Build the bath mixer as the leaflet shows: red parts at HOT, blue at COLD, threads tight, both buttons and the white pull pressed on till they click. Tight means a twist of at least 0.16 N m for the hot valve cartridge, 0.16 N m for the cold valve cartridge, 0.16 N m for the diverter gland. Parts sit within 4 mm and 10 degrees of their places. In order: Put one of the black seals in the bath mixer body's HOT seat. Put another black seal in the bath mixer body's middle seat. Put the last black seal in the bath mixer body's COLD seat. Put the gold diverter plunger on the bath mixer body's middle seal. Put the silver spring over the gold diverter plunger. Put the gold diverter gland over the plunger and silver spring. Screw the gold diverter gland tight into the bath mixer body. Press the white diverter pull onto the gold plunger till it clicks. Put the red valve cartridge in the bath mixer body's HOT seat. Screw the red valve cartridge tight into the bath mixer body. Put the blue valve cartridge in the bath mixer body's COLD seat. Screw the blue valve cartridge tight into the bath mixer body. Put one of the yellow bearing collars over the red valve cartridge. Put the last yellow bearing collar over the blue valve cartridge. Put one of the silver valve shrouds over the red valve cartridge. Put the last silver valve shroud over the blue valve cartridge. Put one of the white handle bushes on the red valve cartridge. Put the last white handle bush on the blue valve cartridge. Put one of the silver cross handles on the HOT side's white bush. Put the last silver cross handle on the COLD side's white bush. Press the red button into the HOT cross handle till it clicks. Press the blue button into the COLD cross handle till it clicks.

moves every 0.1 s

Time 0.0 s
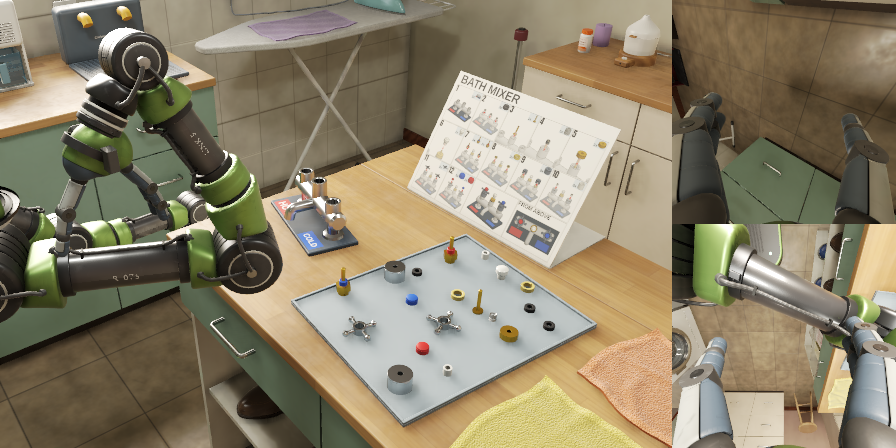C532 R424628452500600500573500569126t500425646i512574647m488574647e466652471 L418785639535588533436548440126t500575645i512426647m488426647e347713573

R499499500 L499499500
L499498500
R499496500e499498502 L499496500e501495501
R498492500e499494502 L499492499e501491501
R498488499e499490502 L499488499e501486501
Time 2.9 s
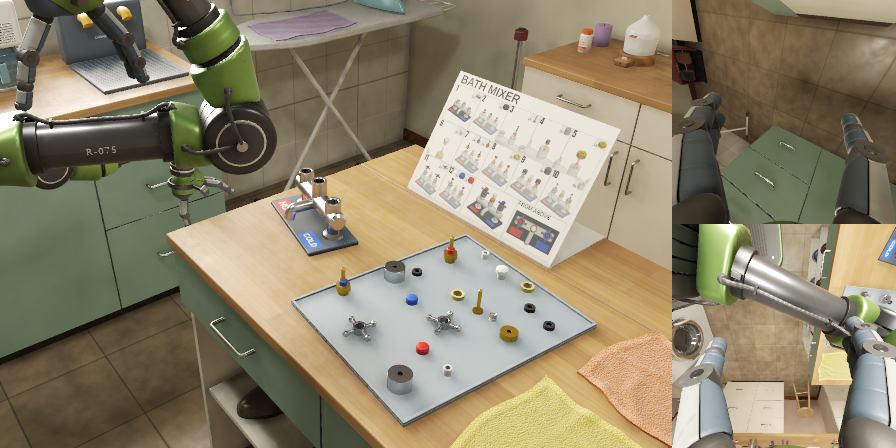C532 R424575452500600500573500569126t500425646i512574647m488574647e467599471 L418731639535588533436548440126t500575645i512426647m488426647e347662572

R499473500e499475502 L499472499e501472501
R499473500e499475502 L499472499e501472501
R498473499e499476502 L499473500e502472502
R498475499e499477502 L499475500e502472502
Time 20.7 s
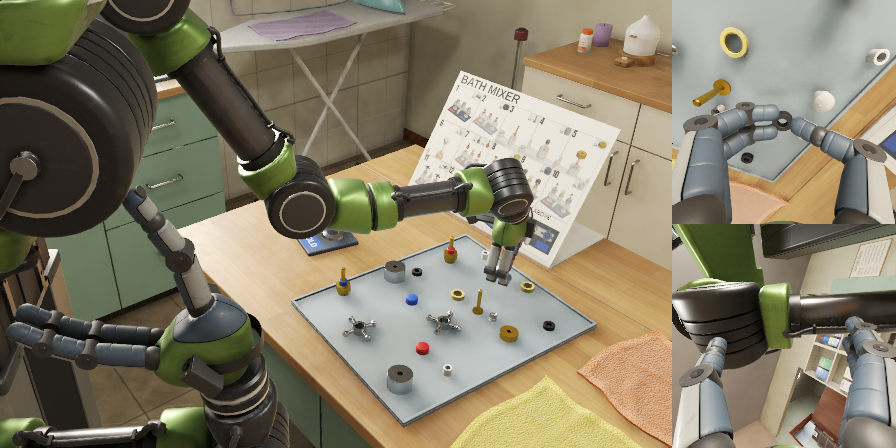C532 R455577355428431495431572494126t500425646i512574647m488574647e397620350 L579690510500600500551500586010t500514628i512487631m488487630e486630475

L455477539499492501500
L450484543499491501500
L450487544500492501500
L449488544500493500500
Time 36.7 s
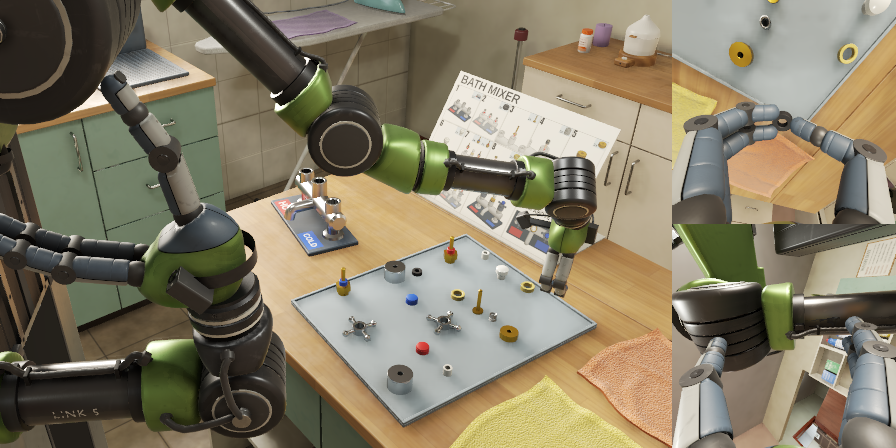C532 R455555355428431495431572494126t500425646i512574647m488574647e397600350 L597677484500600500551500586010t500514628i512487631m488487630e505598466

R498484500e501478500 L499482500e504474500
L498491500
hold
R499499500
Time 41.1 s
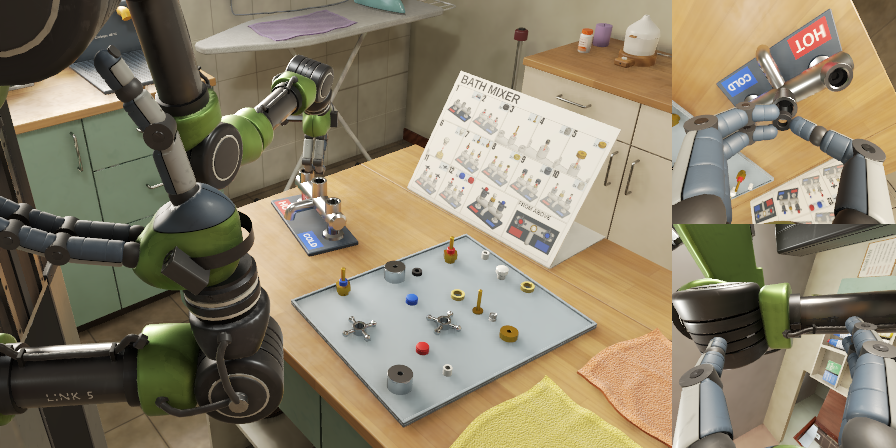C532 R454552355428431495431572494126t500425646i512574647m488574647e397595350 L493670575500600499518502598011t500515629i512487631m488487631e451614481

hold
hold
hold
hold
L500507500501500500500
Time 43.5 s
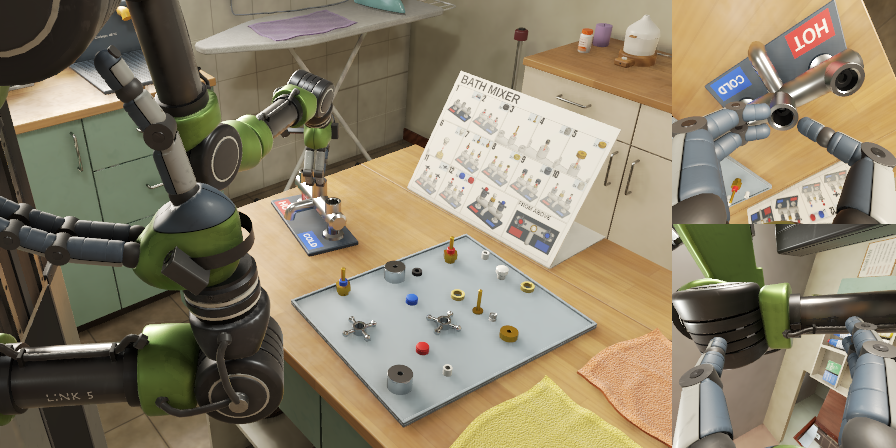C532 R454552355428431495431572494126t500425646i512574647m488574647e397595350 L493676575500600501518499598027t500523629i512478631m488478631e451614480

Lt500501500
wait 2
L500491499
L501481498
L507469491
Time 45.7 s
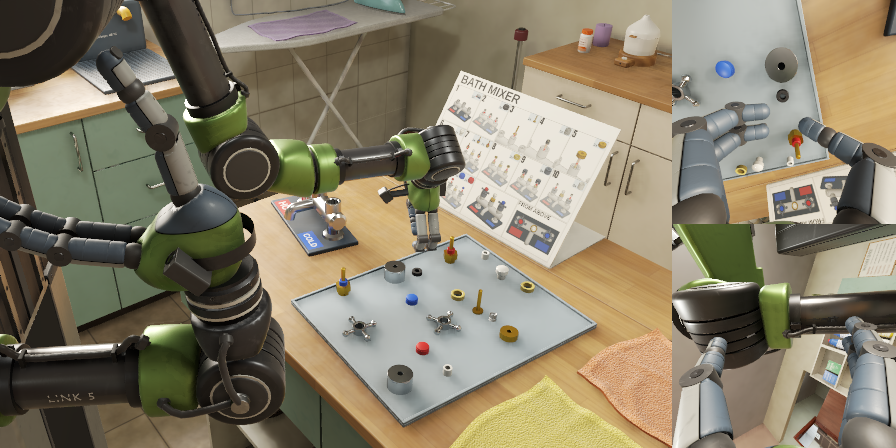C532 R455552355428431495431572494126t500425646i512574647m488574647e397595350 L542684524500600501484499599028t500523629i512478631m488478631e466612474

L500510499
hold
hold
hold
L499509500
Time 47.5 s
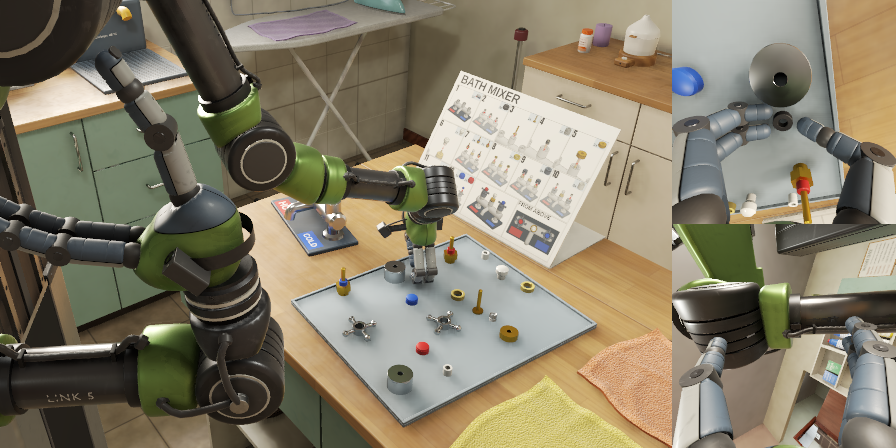C532 R454552355428431495431572494126t500425646i512574647m488574647e397595350 L542701524500600500484500599023t500521629i512481631m488481631e472610476

Lt500495500i500506500m500505500
Lt500495500i500506500m500505500
Lt500495500i500506500m500505500
Lt500495501i500506500m500505500
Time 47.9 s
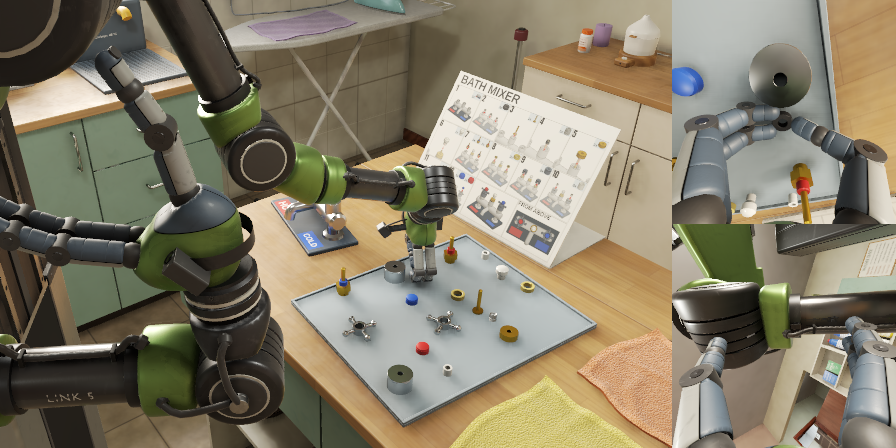C532 R454552355428431495431572494126t500425646i512574647m488574647e397595350 L542701524500600500484500599012t500515629i512487631m488486631e472610476

Lt500499500i500501499m500501500
Lt500498498i500503497m500502498
Lt500496496i500504496m500503497
Lt500496497
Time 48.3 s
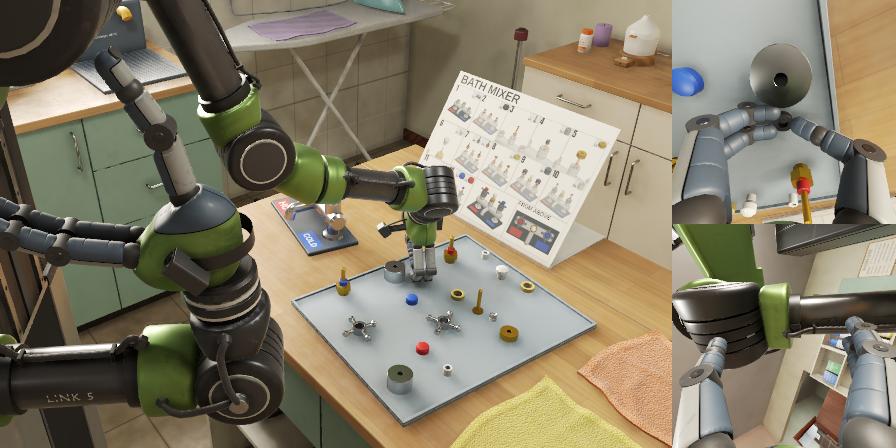C532 R454552355428431495431572494126t500425646i512574647m488574647e397595350 L542701524500600500484500599011t500515629i512488631m488487631e472610476

Lt500496498i500504498m500504498
hold
L499498500
L500495500
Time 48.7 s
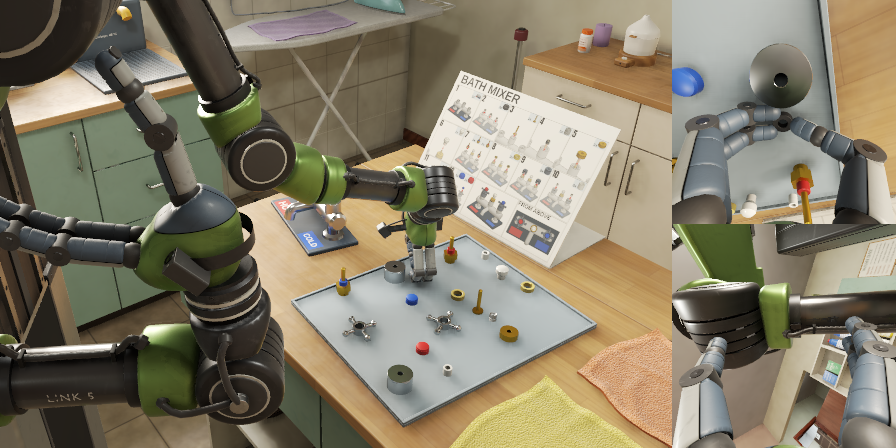C532 R454552355428431495431572494126t500425646i512574647m488574647e397595350 L542701524500600500484500599010t500515628i512488631m488486631e472610476

L500488500
L499479500
L495466503
L488456508
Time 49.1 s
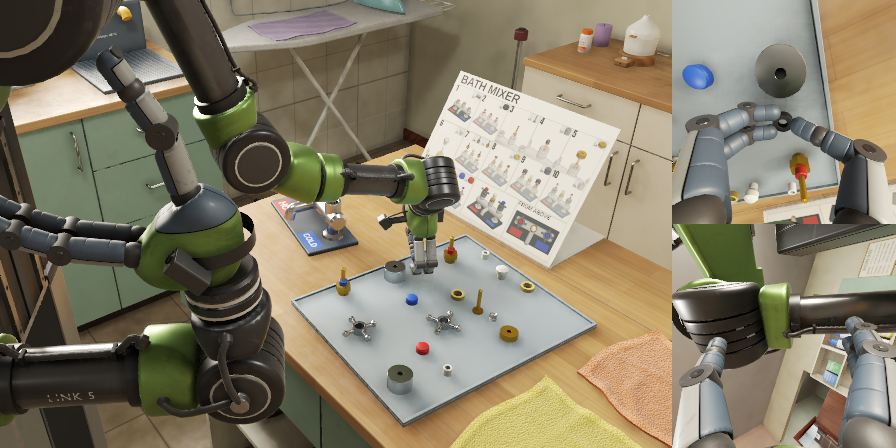C532 R455552355428431495431572494126t500425646i512574647m488574647e397595350 L542695524500600500484500599010t500515628i512488631m488487631e469611475

L477454517
L466458526499500500500
L458466534
L454471538
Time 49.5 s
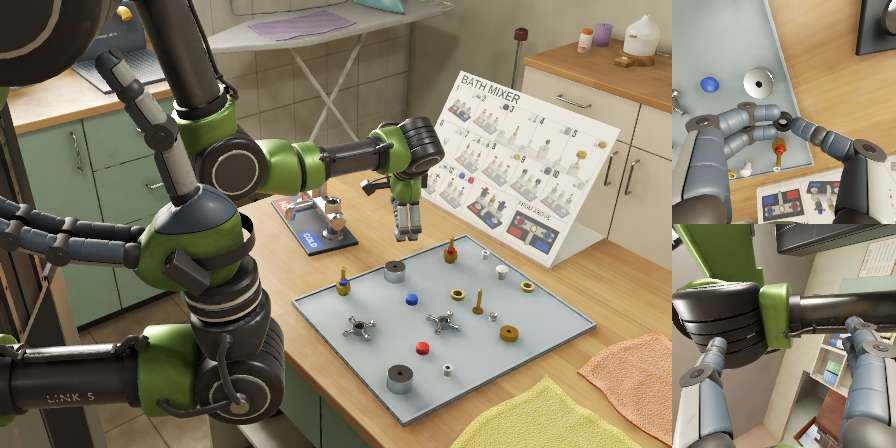C532 R454552355428431495431572494126t500425646i512574647m488574647e397595350 L533681532500600499484501599010t500515628i512488631m488486631e460614474

L452474539
L451475539
L452475539500500500500
L452477539
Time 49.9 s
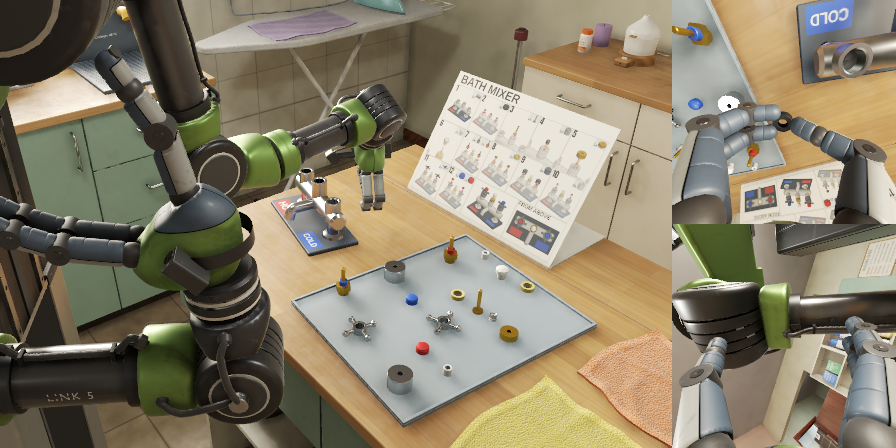C532 R454552355428431495431572494126t500425646i512574647m488574647e397595350 L516672545500600499484501599010t500515628i512488631m488486631e453615473

L454483537
L458493533500500501500
L471506523
L485516513
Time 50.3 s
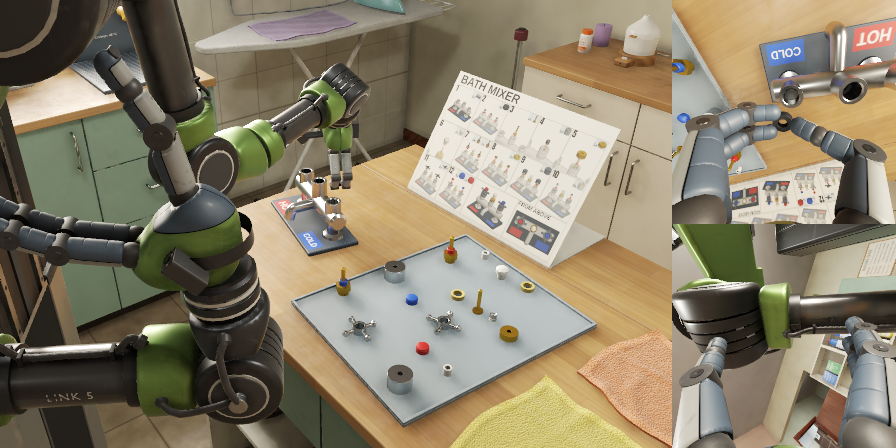C532 R454552355428431495431572494126t500425646i512574647m488574647e397595350 L502669557500600498484502599010t500515628i512488631m488486631e450615473

L495516504
L499510501
hold
hold
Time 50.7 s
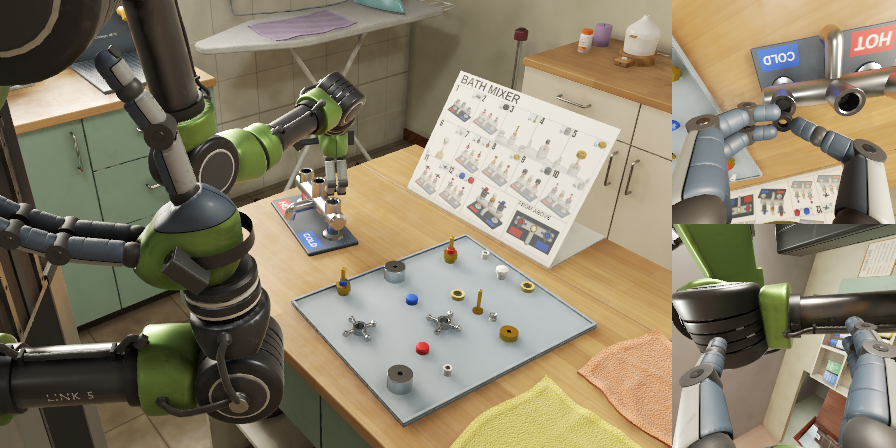C532 R454552355428431495431572494126t500425646i512574647m488574647e397595350 L501673558500600498484502599010t500515628i512488631m488486631e450615474

hold
L498506499499500500500
L498513498498500500500
L498517499
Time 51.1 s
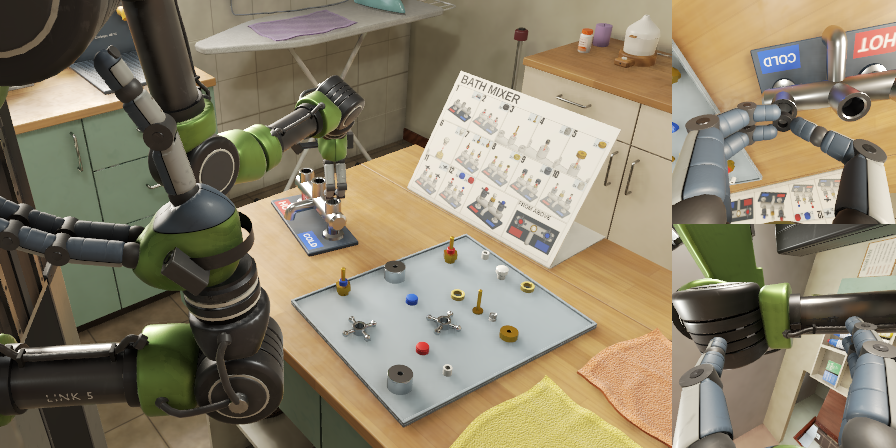C532 R454552355428431495431572494126t500425646i512574647m488574647e397595350 L500676558500600497484503599010t500515628i512488631m488486631e450615474

L499515499
L499510499
hold
hold
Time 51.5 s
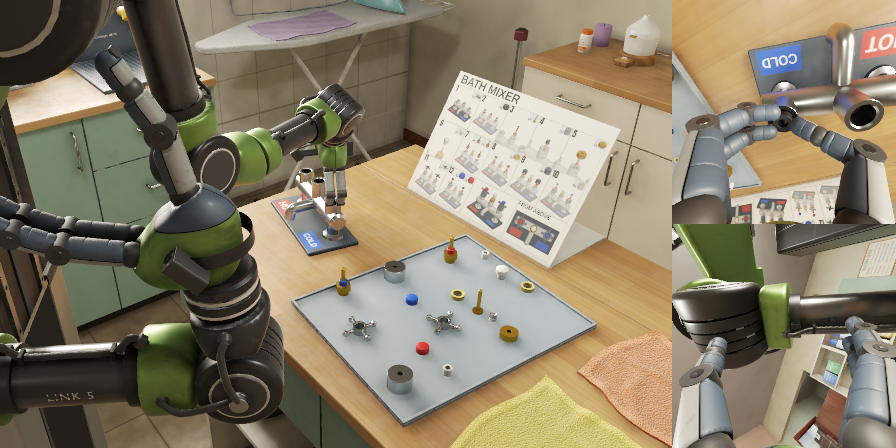C532 R454552355428431495431572494126t500425646i512574647m488574647e397595350 L500679558500600497484503599010t500515628i512488631m488486631e451615474

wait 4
L500498500
hold
hold
L500500499
hold
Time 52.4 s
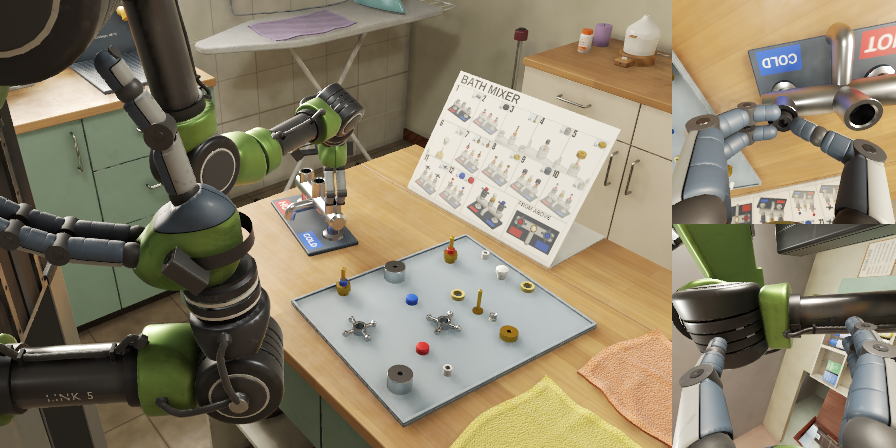C532 R454552355428431495431572494126t500425646i512574647m488574647e397595350 L500679558500600497484503599010t500515628i512488631m488486631e451615474

hold
Lt500497500
hold
hold
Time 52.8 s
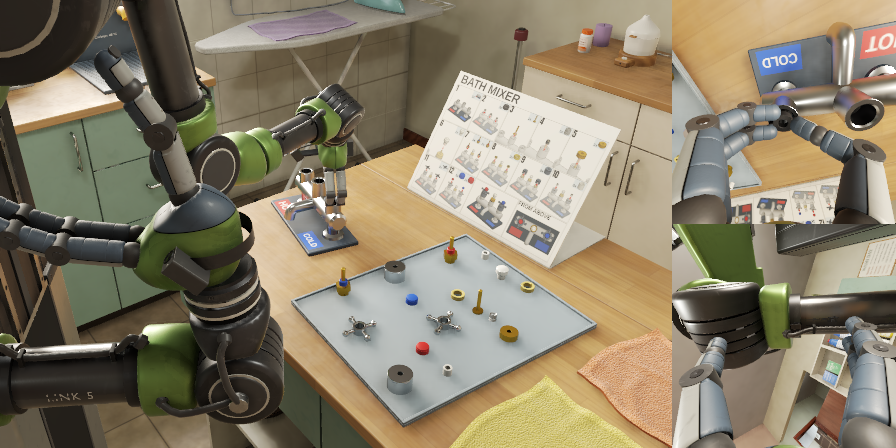C532 R454552355428431495431572494126t500425646i512574647m488574647e397595350 L500679558500600497484503599011t500515629i512488631m488486631e451615474

hold
hold
Lt500498499i500502499m500502499
Lt500500499i500501500m500501500
Lt500502500i500498500m500498500
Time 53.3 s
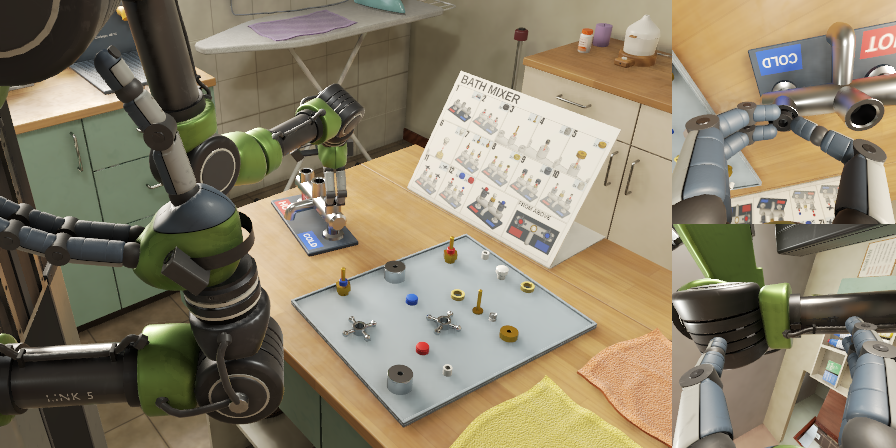C532 R454552355428431495431572494126t500425646i512574647m488574647e397595350 L500679558500600497484503599011t500516629i512488631m488486631e451615474

Lt500503500i500497500m500497500
Lt500504500i500495500m500495500
Lt500508500i500491500m500493500
Lt500506500
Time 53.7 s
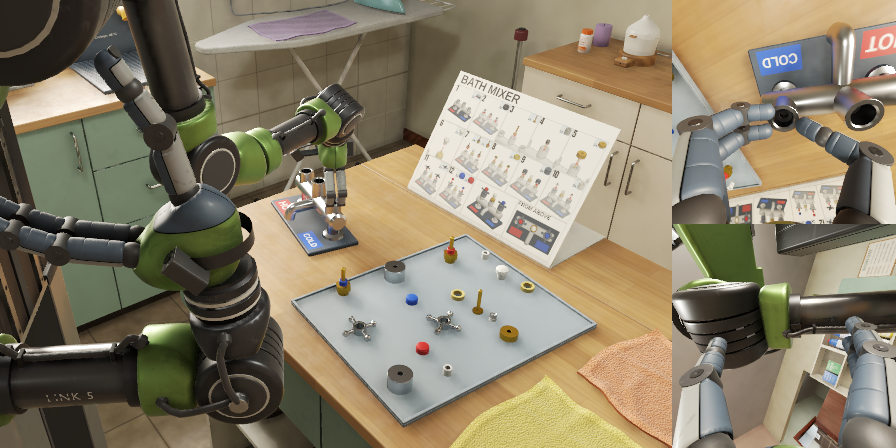C532 R454552355428431495431572494126t500425646i512574647m488574647e397595350 L500679558500600497484503599024t500522629i512481631m488480631e451615474

Lt500503500
hold
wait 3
L500491500t500499499i500502499m500501499
L501482499t500496498i500504498m500503498
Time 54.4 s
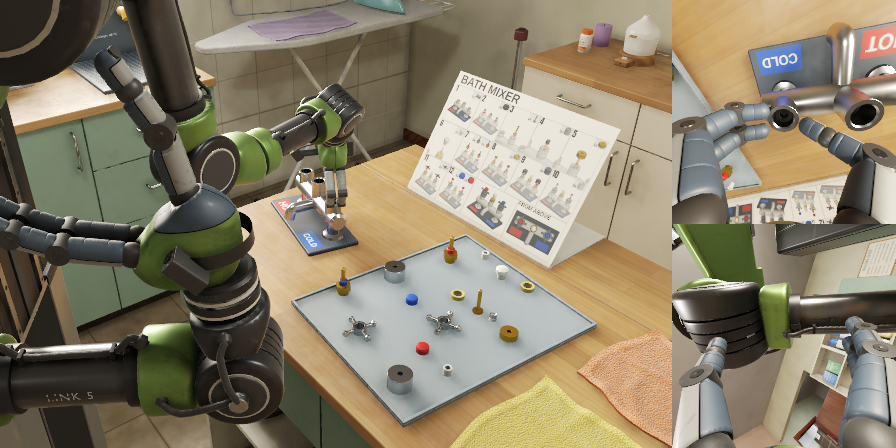C532 R454552355428431495431572494126t500425646i512574647m488574647e397595350 L500679558500600497484503599028t500523629i512478631m488478631e451615474

L507470493t500499500i500501500m500501500
L514464484499500500500t500497499i500502499m500503499
L526471472t500501501i500500501m500499500
L536484463498500499500t500499500i500502500m500501500
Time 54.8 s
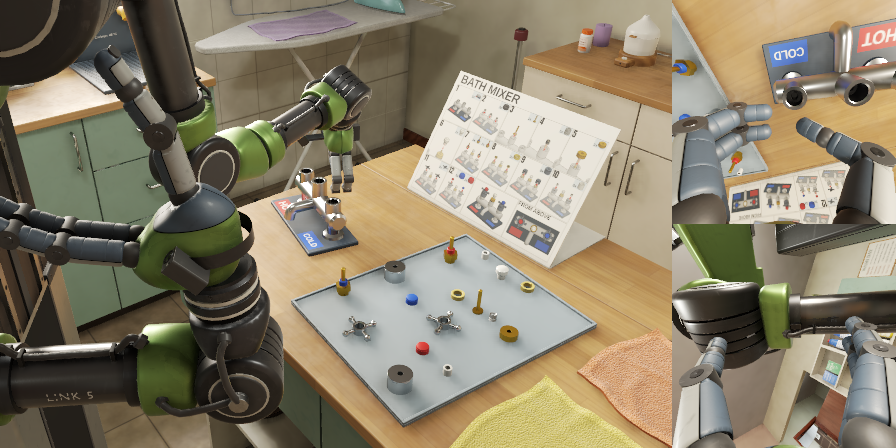C532 R454552355428431495431572494126t500425646i512574647m488574647e397595350 L505668554500600496484504599023t500521628i512480630m488480630e451615473

L543498456497500499500t500500501i500500501m500500501
L546504454t500500501m500500501
L546507454497500500500i500499500
L546507454
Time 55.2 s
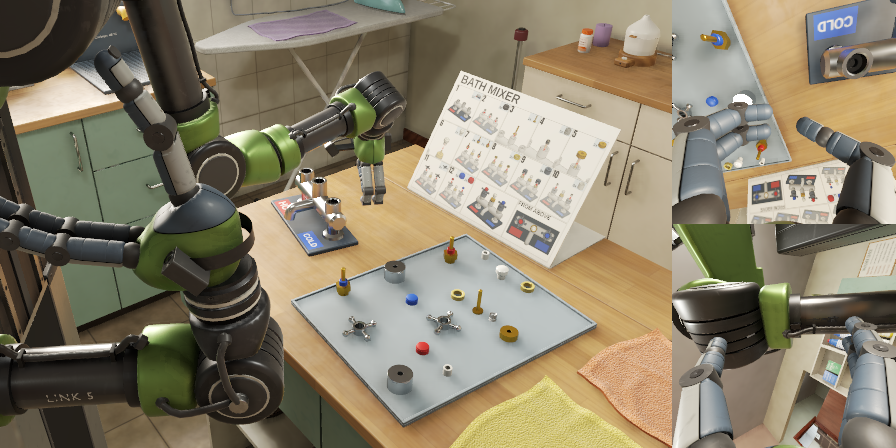C532 R454552355428431495431572494126t500425646i512574647m488574647e397595350 L520669539500600494484506599024t500521629i512480631m488480631e454615473

L546507453497500499500
L546507453
L545507453497500499500
L546506454
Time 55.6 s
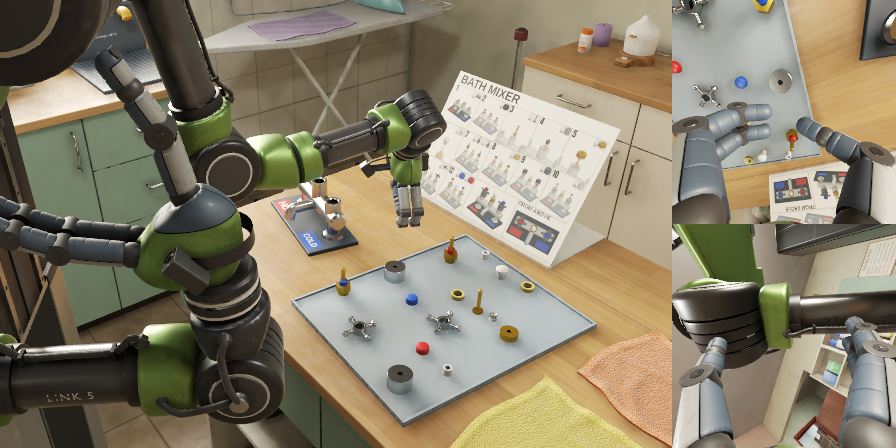C532 R454552355428431495431572494126t500425646i512574647m488574647e397595350 L536671523501600492484508598024t500521630i512480631m488480631e460614473

L545507454497500499500
L546507454
L545507454497500499500
L545507454
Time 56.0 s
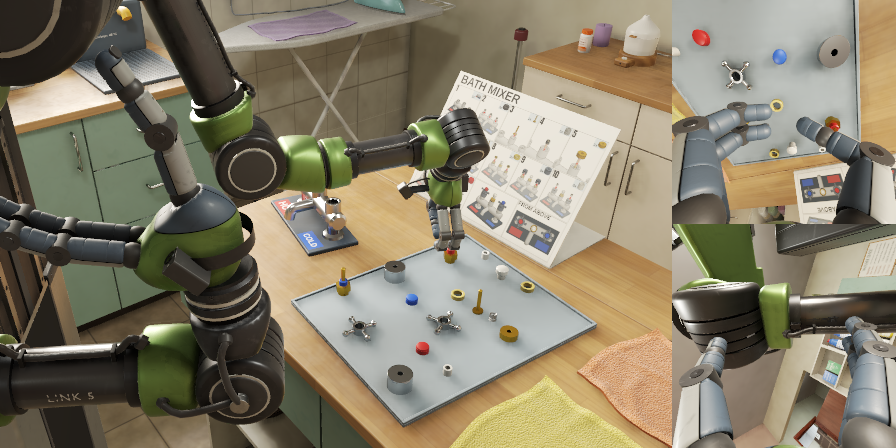C532 R455552355428431495431572494126t500425646i512574647m488574647e397595350 L552674507501599489484511598024t500521630i512480631m488480631e471611472

L541513458498500499500
L535520464498500499500
L522525476
L511525487
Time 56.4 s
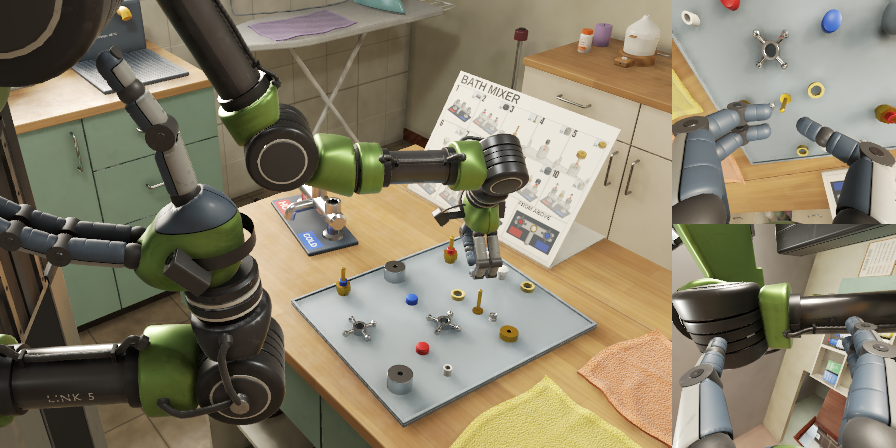C532 R455552355428431495431572494126t500425646i512574647m488574647e397595350 L565680495502599487484513598024t500521630i512480631m488480631e483606471

L503518496
hold
L499502500
hold
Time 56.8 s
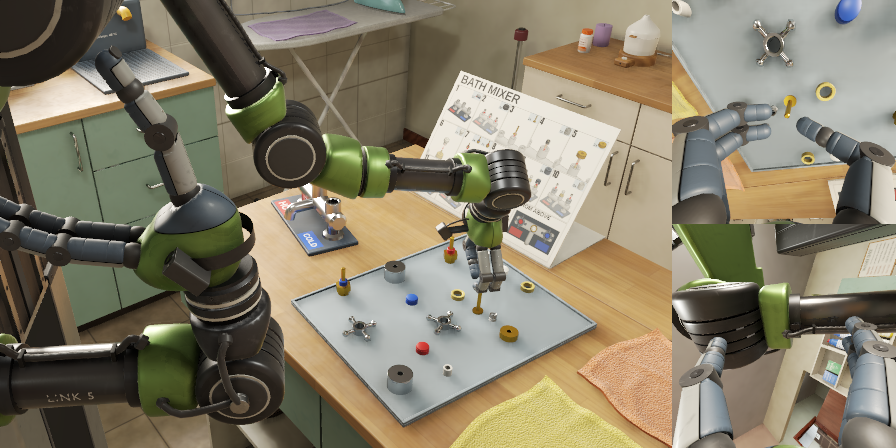C532 R454552355428431495431572494126t500425646i512574647m488574647e397595350 L566685494502599487484513598024t500521630i512480631m488480631e485606471

hold
hold
L499505500
L499510500
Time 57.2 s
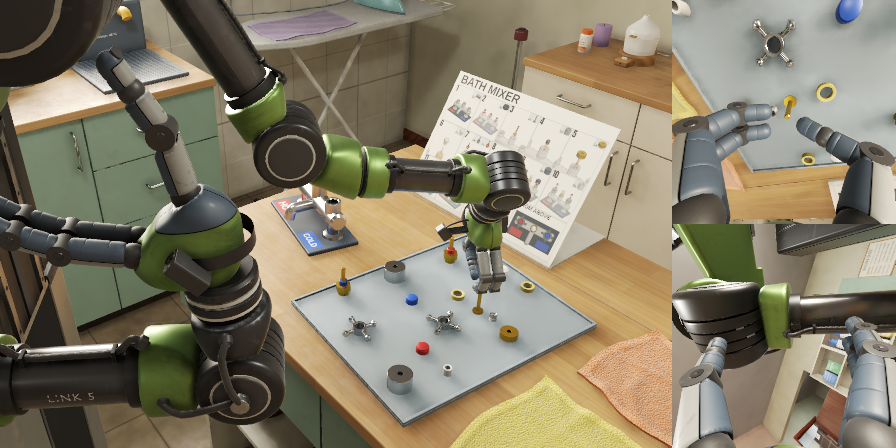C532 R455552355428431495431572494126t500425646i512574647m488574647e397595350 L566686493502599487484513598024t500521630i512480631m488480631e485606471

L499517500
L499519500
L498518500
L498514500
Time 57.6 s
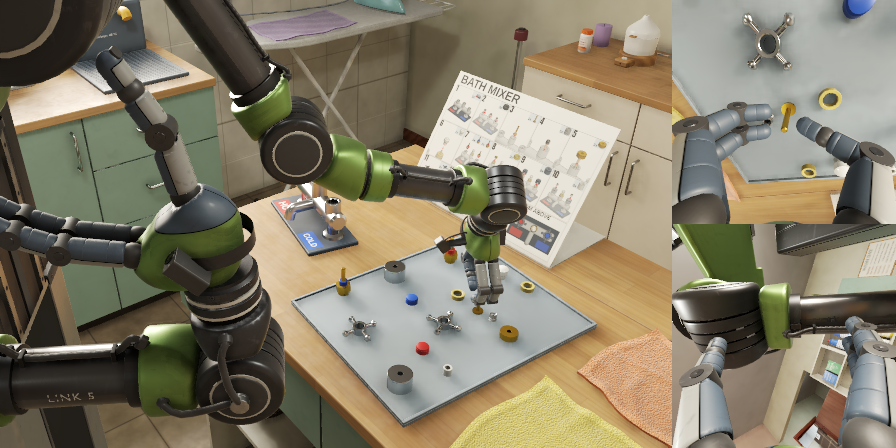C532 R455552355428431495431572494126t500425646i512574647m488574647e397595350 L566692493502599487484513598024t500521630i512480631m488480631e487604471

L499507500
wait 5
L499500500
hold
hold
L499499501
hold
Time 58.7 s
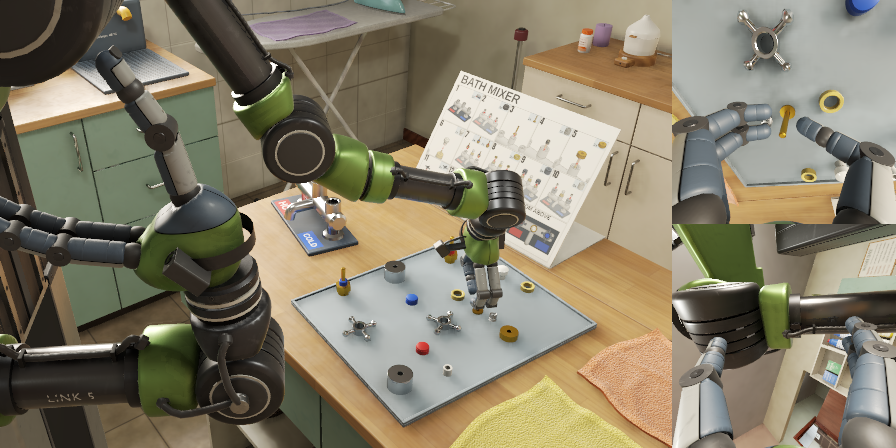C532 R455552355428431495431572494126t500425646i512574647m488574647e397595350 L566694494502599487484513598024t500521630i512480631m488480631e488604471

hold
Lt500496500i500504500m500504500
Lt500495500i500505500m500505500
Lt500495500i500505500m500505500
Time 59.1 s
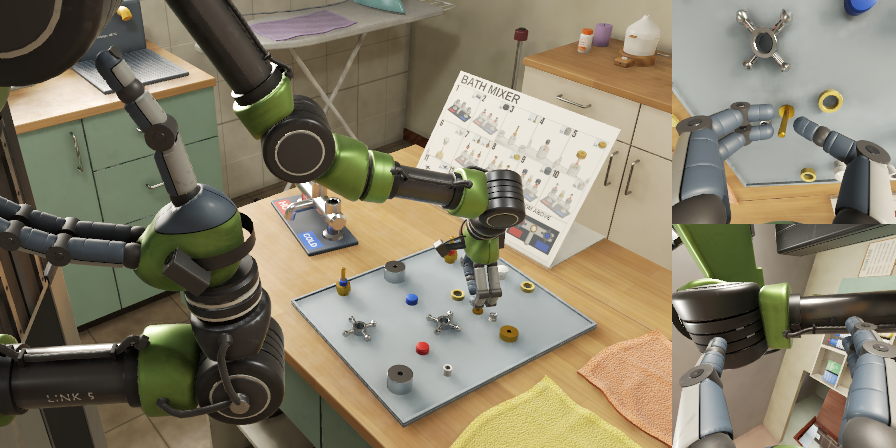C532 R455552355428431495431572494126t500425646i512574647m488574647e397595350 L566694494502599487484513598017t500517630i512483631m488484631e488604471

Lt500495500i500505500m500505500
Lt500495500i500505500m500505500
Lt500495500i500505500m500505500
Lt500495500i500505500m500505500
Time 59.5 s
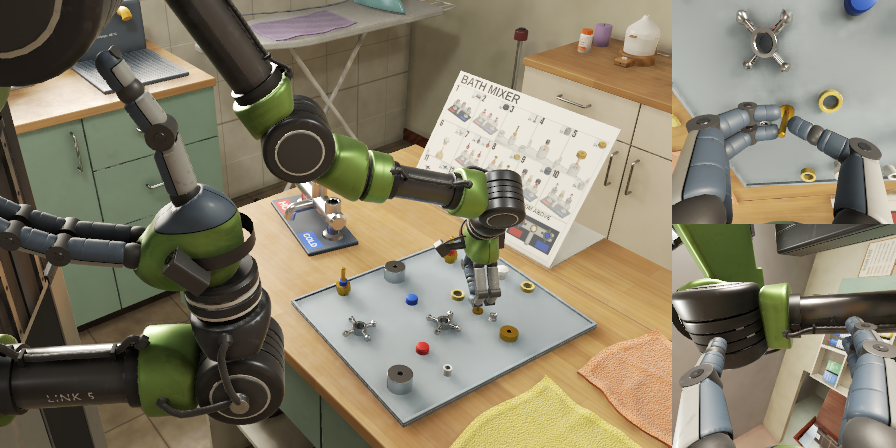C532 R455552355428431495431572494126t500425646i512574647m488574647e397595350 L566694494502599487484513598005t500511630i512489631m488489631e488604471

Lt500495500i500505500m500505500
Lt500495500i500505500m500505500
Lt500499499i500500499m500501499
Lt500498498i500500499m500502498
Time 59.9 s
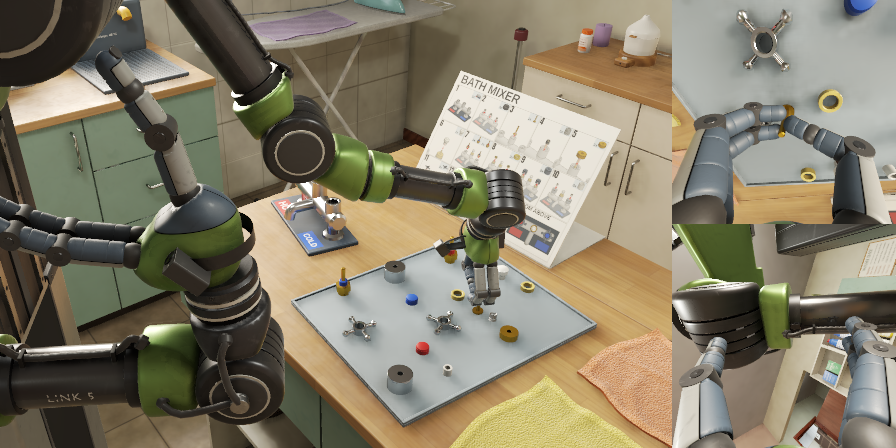C532 R455552355428431495431572494126t500425646i512574647m488574647e397595350 L566694494502599487484513598000t500509630i512493630m488491631e488604471

Lt500497497i500500499m500503497
Li500502499m500504498
hold
hold
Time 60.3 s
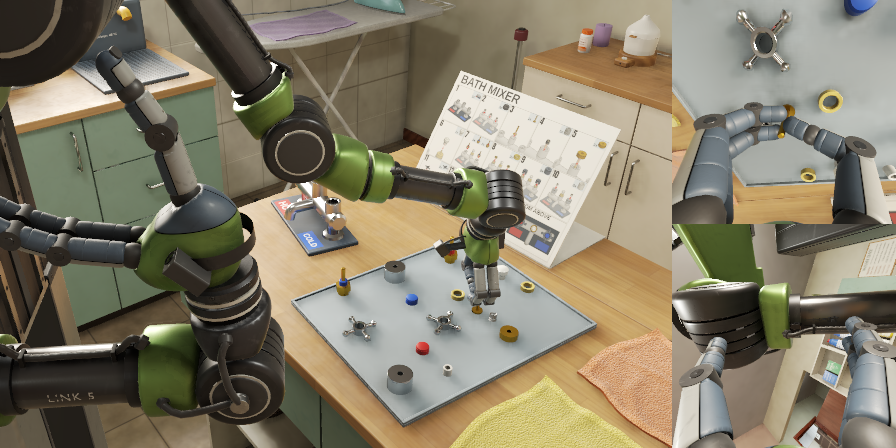C532 R455552355428431495431572494126t500425646i512574647m488574647e397595350 L566694494502599487484513598000t500508629i512494629m488491631e488604471

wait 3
L499497499
L499493499
L498486500
L497477502
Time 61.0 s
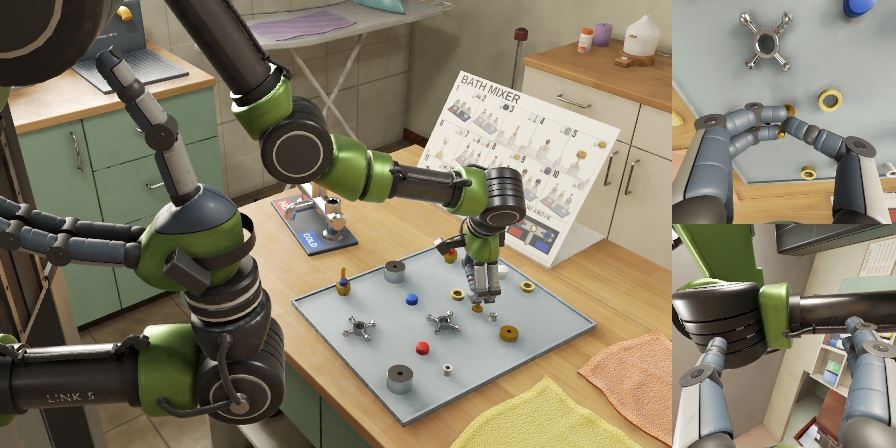C532 R455552355428431495431572494126t500425646i512574647m488574647e397595350 L566692494502599487484513598000t500508629i512494629m488491631e487604471

L491467509
L482460518
L471463531
L461471542
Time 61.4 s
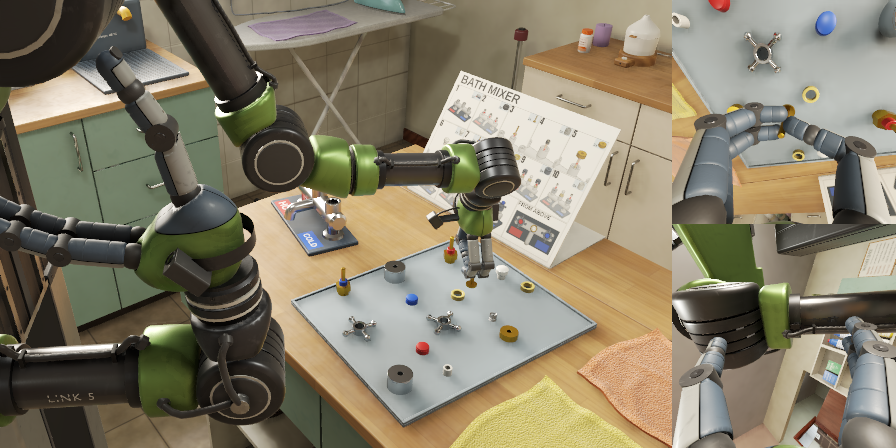C532 R455552355428431495431572494126t500425646i512574647m488574647e397595350 L561680499503599487484513598000t500508629i512494629m488491631e479608472

L455479548
L453483550
L453483550
L454483550
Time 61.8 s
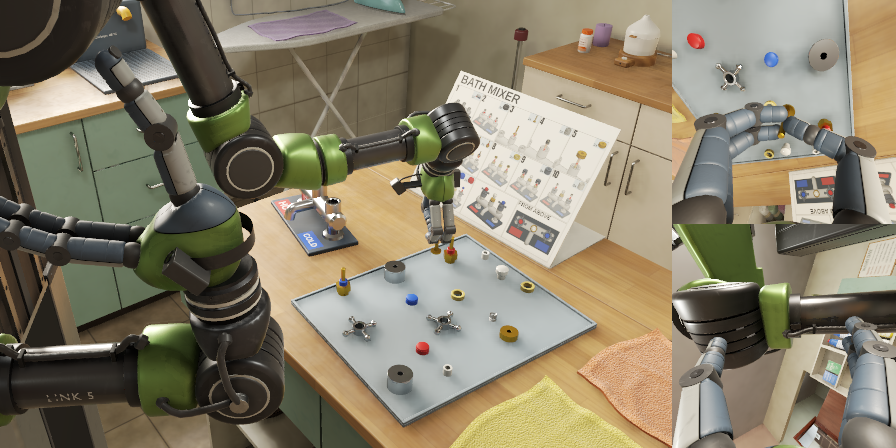C532 R454552355428431495431572494126t500425646i512574647m488574647e397595350 L546673515503599486484514598000t500508629i512494629m488491631e467612474

L454483550
L454483550
L454483550
L453483550
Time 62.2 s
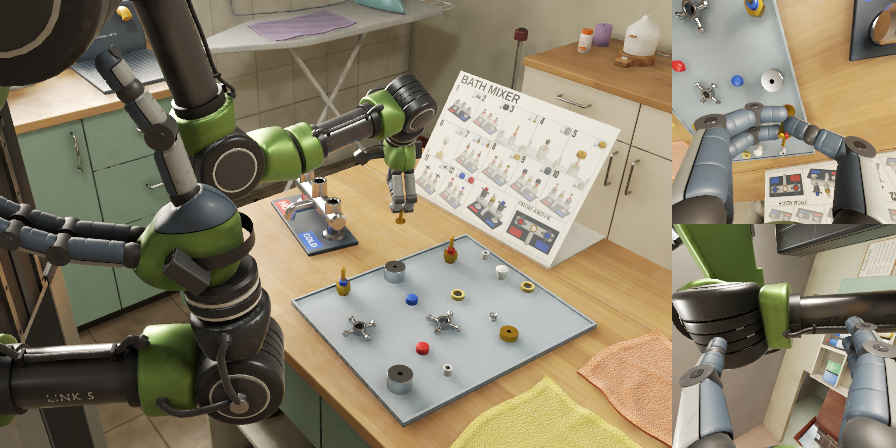C532 R454552355428431495431572494126t500425646i512574647m488574647e397595350 L530668533503599486484514598000t500508629i512494629m488491631e459613475

L454483550
L454483549
L454483549
L454483549t500498500m500504498
